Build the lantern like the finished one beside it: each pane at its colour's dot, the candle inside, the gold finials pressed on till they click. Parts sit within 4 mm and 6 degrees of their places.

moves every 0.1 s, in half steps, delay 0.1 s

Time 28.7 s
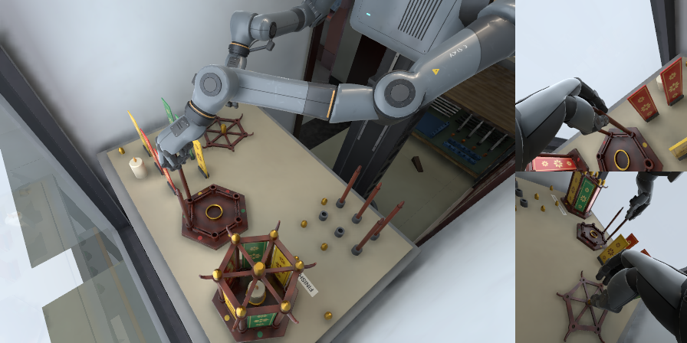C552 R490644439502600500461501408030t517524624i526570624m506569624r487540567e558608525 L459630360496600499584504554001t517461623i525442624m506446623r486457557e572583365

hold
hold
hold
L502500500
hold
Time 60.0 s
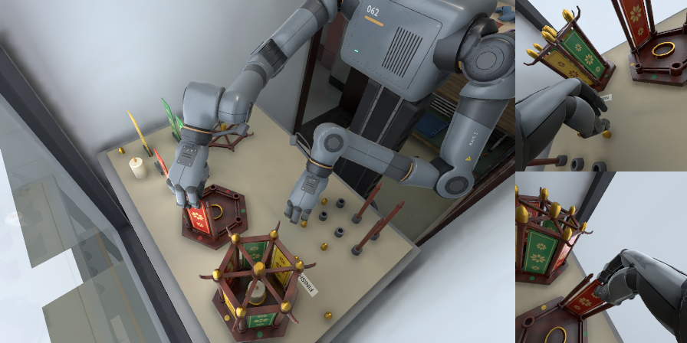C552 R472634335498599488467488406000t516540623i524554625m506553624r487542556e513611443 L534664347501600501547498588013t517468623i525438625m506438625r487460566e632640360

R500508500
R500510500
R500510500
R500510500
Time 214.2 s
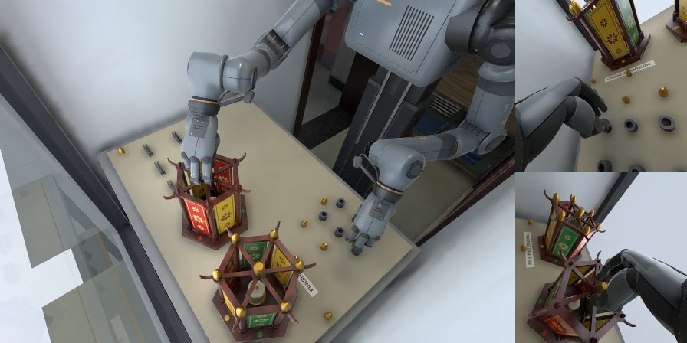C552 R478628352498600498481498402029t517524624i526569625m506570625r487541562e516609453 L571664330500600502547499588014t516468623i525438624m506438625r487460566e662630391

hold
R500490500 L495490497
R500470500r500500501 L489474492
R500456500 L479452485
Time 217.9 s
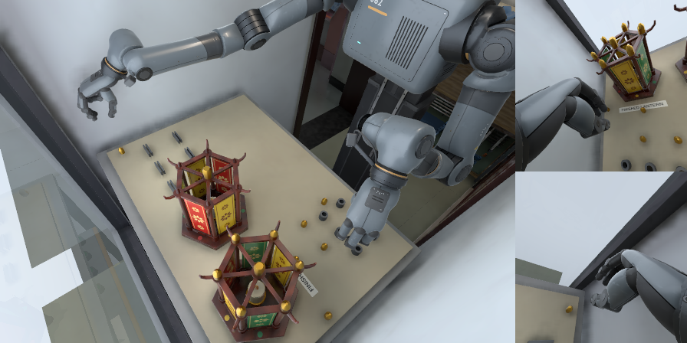C552 R392641411488599496405487470028t517525624i526570625m506569624r487540567e501599461 L555635319500600502547499588014t516468623i525438624m506438625r487460566e634639369

R500540498e500540500 L500540502e500540500
R500538500e500540500 L500538500e498540500
R500540500e500542500 L500540500e500540500
R500540500e500542500 L500540500e500540498
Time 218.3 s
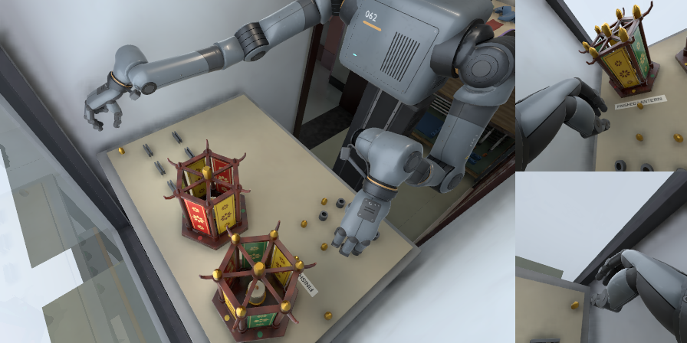C552 R392651411488599496405487470028t517525624i526570625m506569624r487540567e501608460 L555645319500600502547499588014t516468623i525438624m506438625r487460566e634648369

R500540500e500542500 L500542500e500542500
R500538500e500542500 L500540500e498542500
R500542500e500542500 L500542500e500542500
R500542500e500542500 L500542500e500542500
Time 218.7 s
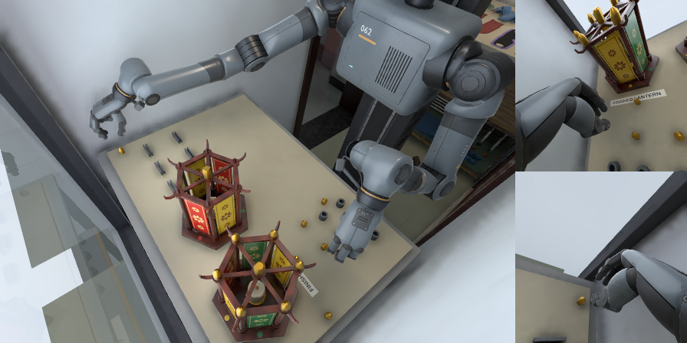C552 R392660411488599496405487470028t517525624i526570625m506569624r487540567e501617460 L555654319500600502547499588014t516468623i525438624m506438625r487460566e634657369

R500542500e500542502 L502542500e500542500
R500534500e500542502 L502534500e495540497
R500524500e498538502 L500524502e493536493
hold
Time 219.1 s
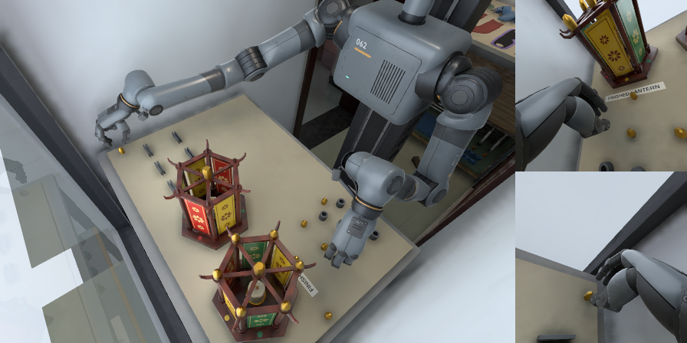C552 R392669411488599496405487470028t517525624i526570625m506569624r487540567e501626461 L555663319500600502547499588014t516468623i525438624m506438625r487460566e634666369

L500502500
hold
R502504502
hold
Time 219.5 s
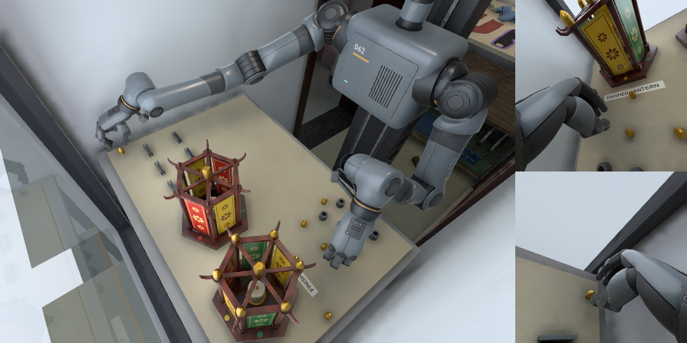C552 R392670411488599496405487470028t517525624i526570625m506569624r487540567e501629461 L555664319500600501547499588014t516468623i525438624m506438625r487460566e633669368

Rt500502500i500498500m500499500
R502514500i500499500
R502530502498502500500t500506499i500497500m500498500r500500499
R502538502t500502500i500497500m500498500r500501500
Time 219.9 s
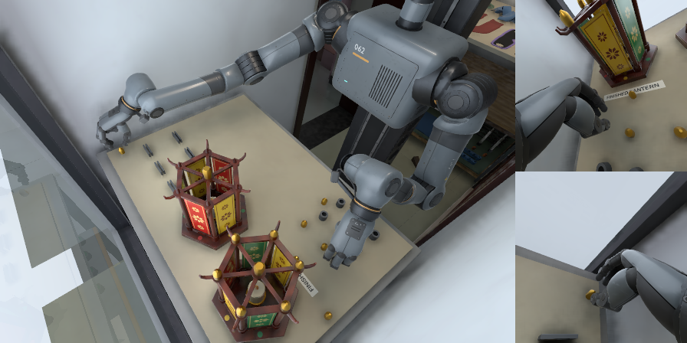C552 R392671411488599496405487470026t517526624i525568625m506568624r487540567e501629461 L555664319500600501547499588014t516468623i525438624m506438625r487460566e633669368

R500536500t500504499r500500499
R500524500t500499500r500500501
hold
hold
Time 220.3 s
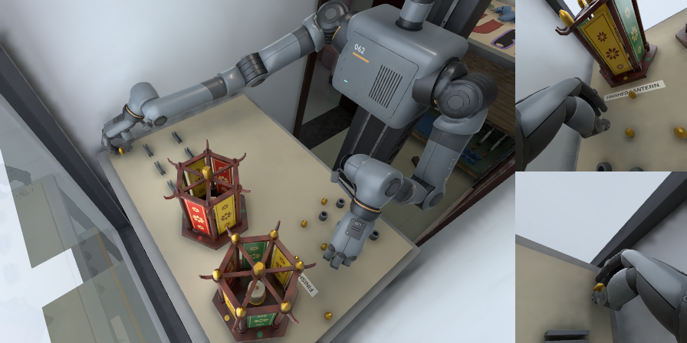C552 R392678412488599495405487471020t517530623i525566625m506566624r487540566e502630460 L555664319500600501547499588014t516468623i525438624m506438625r487460566e633669368

Rt500499501i500498500m500499501
Rt500503500i500495500m500496500
Rm500495500
Rt500504500i499495500m500495500
Rt500504500i499495500m500495500
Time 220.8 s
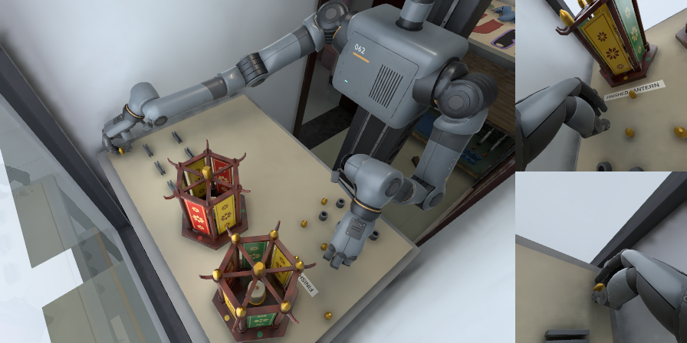C552 R392678412488599495405487471015t517531623i525562625m506563624r487540567e502630460 L555664319500600501547499588014t516468623i525438624m506438625r487460566e633669368

R500502500t500504500i499494500m500495500
Rt500501500i500499500m500499500
Rt501506499i500498499m500498499r500500499
Rt501510497i500496498m500496498r500500497
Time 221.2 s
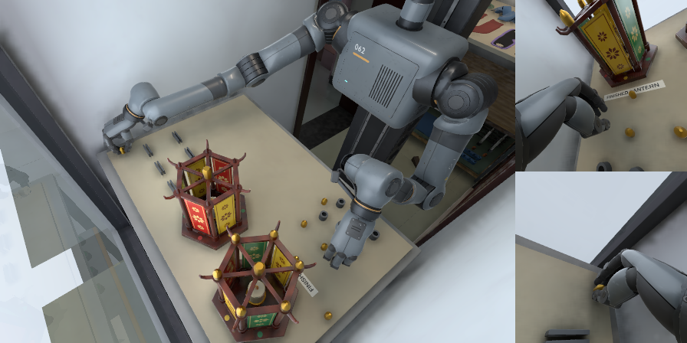C552 R392678411487599495405487471010t517532624i524558625m506559625r487540567e502630460 L555664319500600501547499588014t516468623i525438624m506438625r487460566e633669368

Rt501513496i500494498m500495497
Rt501512496r500500497
R498500500t501512497i499493498m500493498r500500497
R498496500m500493498r500500497
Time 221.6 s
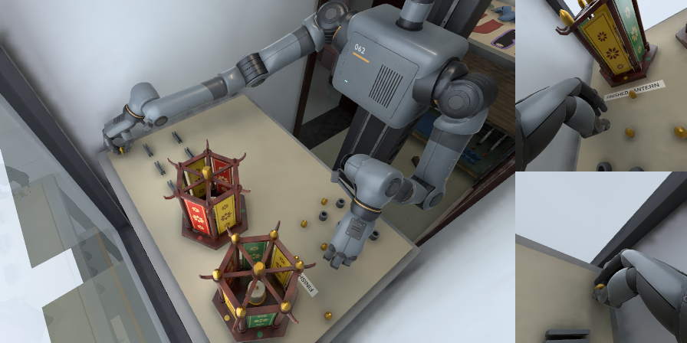C552 R392678412488599495405487471008t517534623i524558625m506559624r487540564e502630460 L555665319500600501547499588014t516468623i525438624m506438625r487460566e633669368

R500482500500498500500r500500497
R502464500
R509448494500494500500t501513496r500500497
R522438482500488500500
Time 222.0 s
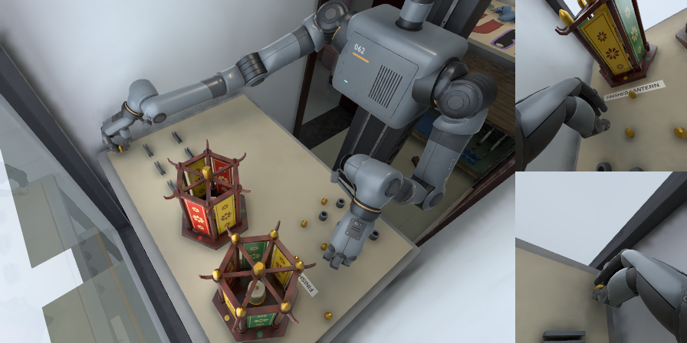C552 R392675411488599495405487470008t517533624i524557625m506559625r487540560e501630461 L555665319500600502547499588014t516468623i525438624m506438625r487460566e633669368

R543436467500482498500
R561436452500478498500r500501498
R570438446502476498500
R574440442502478498500
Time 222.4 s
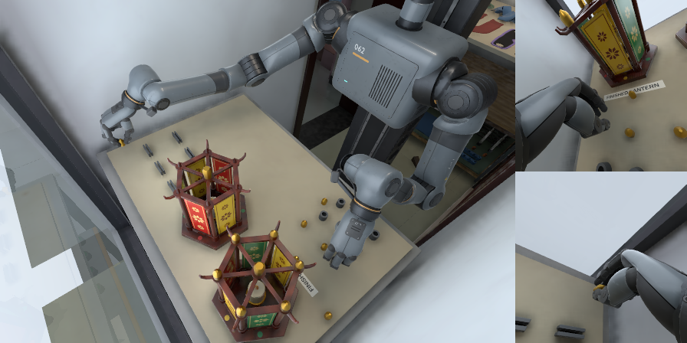C552 R401661405489599493410487459008t516533624i524557625m506559625r487541558e502634465 L555665319500600502547499588014t516468623i525438624m506438625r487460566e633669368

R573442440500478498500t502512496r500502499
R575444439500476498500
R575444439500476498500
R575444439502478498500
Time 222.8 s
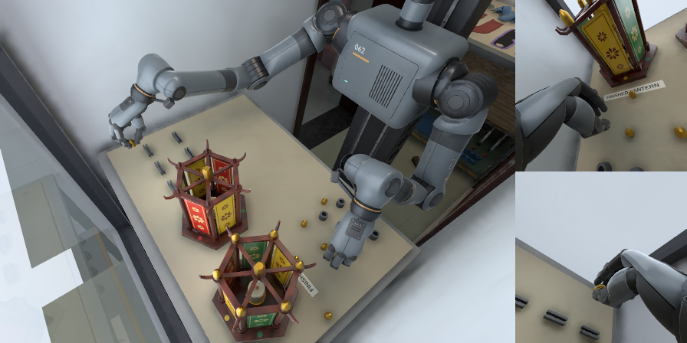C552 R417648392490599492418488444008t517533624i524557625m506559625r486543556e504636464 L555665319500600502547499588014t516468623i525438624m506438625r487460566e633669368

R575444439502478498500
R574442442500478500500
R574442442500478498500
R574442442500478498500
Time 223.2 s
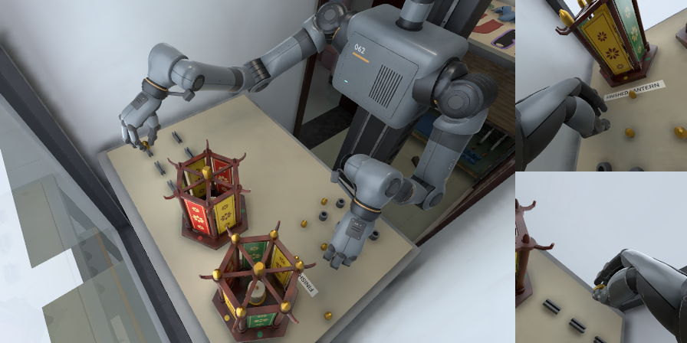C552 R434636379492599491429488431008t517533624i524557625m506559625r486543556e505635459 L555665319500600502547499588014t516468623i525438624m506438625r487460566e633669368

R574442442500478500500
R573442440502476500500
R566454447502476498500
R558476454500478498500
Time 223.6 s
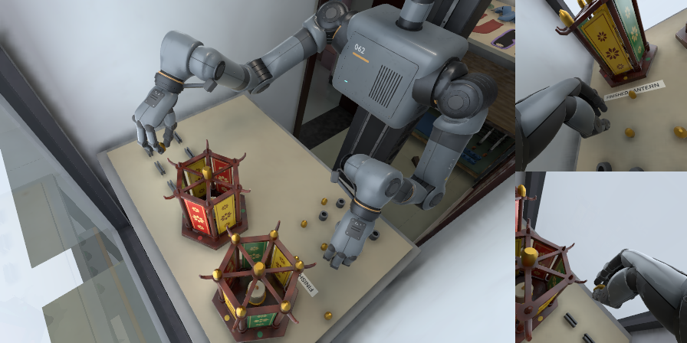C552 R450623366494599491441489420008t517533624i524557625m506559625r486543556e505630451 L555665319500600501547499588014t516468623i525438624m506438625r487460566e633669368

R538500470500482498500
R520518485500488498500
R507520495500494500500
R502512500
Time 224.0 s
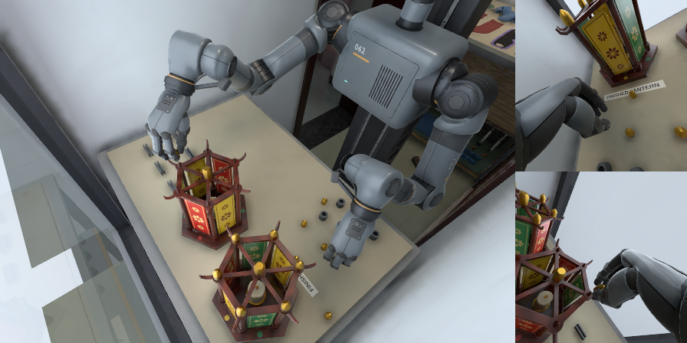C552 R459622359496599491453490413008t517533624i524557625m506559625r486543556e506629448 L555665319500600501547499588014t516468623i525438624m506438625r487460566e633669368

R500504500
hold
hold
hold
R500502500496500501500
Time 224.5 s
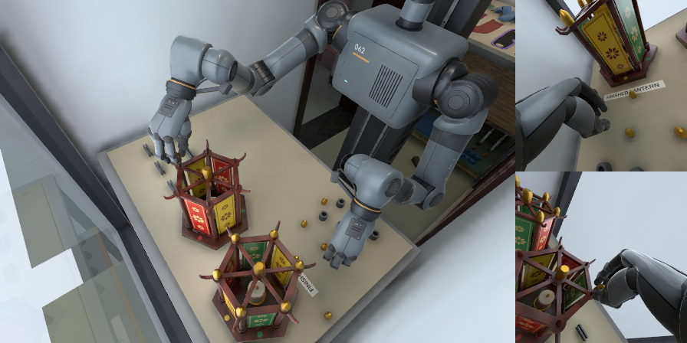C552 R459623359496599490453490412008t517533624i524557625m506559625r486543556e507630448 L555665319500600501547499588014t516468623i525438624m506438625r487460566e633669368

R500506500490500502500
R502508500492500499500
R502508500496500499500
R500510500498500500500
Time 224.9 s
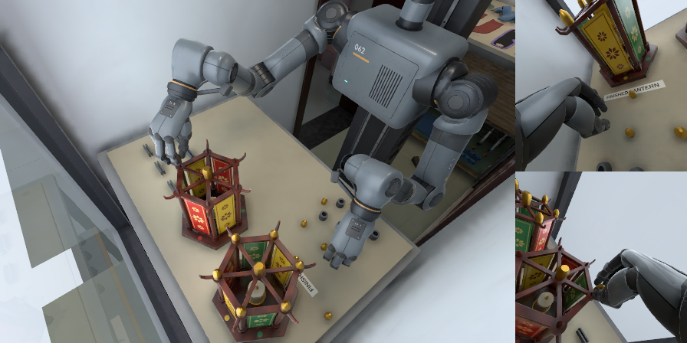C552 R459624359496599486453486413008t517533624i524557625m506559625r486543556e508633449 L555665319500600501547499588014t516468623i525438624m506438625r487460566e633669368

R500512500
R500510500
R500510500
R502510500
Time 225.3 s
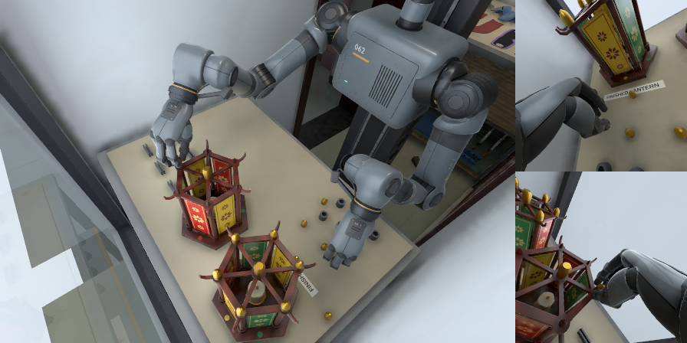C552 R459627359496599485453485413008t517533624i524557625m506559625r486543556e508635450 L555665319500600502547499588014t516468623i525438624m506438625r487460566e633669368

R502510500
R500508500
hold
R500500500
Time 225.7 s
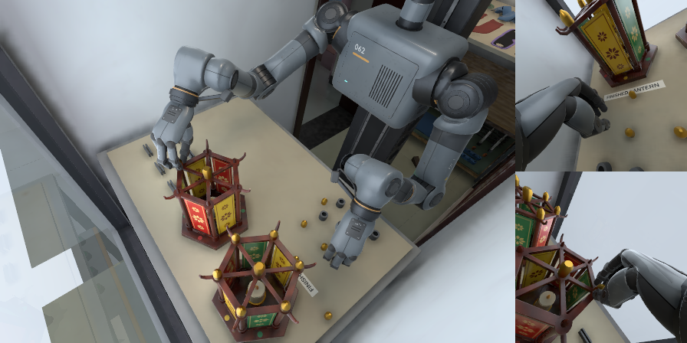C552 R460628359496599485454484413008t517534623i524557625m506559625r486543556e509636451 L555664319500600501547499588014t516468623i525438624m506438625r487460566e633669368

hold
hold
hold
hold
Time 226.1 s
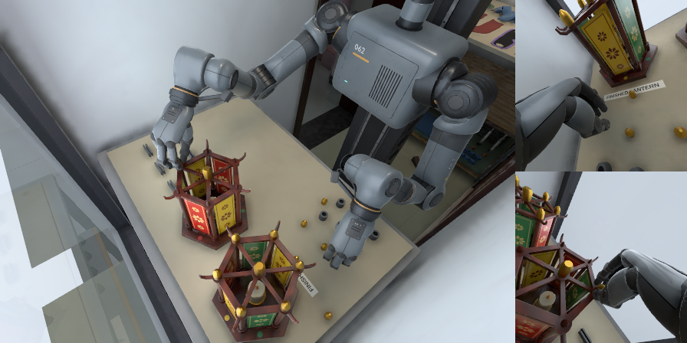C552 R460628359496599485453485413008t517534623i524557625m506559625r486543556e509635450 L555665319500600502547499588014t516468623i525438624m506438625r487460566e633669368

hold
R500504500t502517495i499492497m500491496r500499501
R500506502t504531486i499485493m500484491r500499502
R500508502t507544474i498477488m500477486
